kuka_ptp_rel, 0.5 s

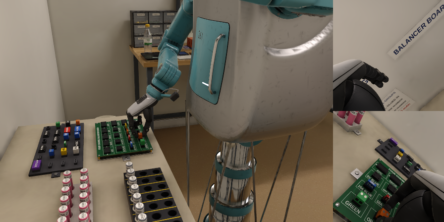R joints 14 51 -72 130 -11 -75 84, 272 -174 39, -1 5 -100, 100 -2 -1, 3, tips 15 35 124, 16 60 126, 7 45 63. L joints 99 -3 -56 73 48 -109 59, 517 -36 506, 0 0 -100, -100 0 0, 96, tips 15 12 123, 21 -106 124, 4 -106 125. Torso joints 445. Base. Camera 397 654 476, -23 -89 -39, -97 25 0

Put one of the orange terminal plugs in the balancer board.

R: PTP_REL {A1 0.01, A2 -0.02, A3 0.02, A4 0.08, A5 0.03, A6 -0.09, A7 -0.04}
R: GRIP(9.0)
R: SET_thumb({thumb_x 0.2, thumb_y -5.6, thumb_z 0.4})
R: SET_index({index_x -0.2, index_y 4.6, index_z 0.2})
R: SET_middle({middle_x 0.0, middle_y 0.0, middle_z 1.1})
L: PTP_REL {A1 -0.01, A2 0.03, A3 0.01, A4 0.05, A5 0.00, A6 -0.01, A7 0.01}
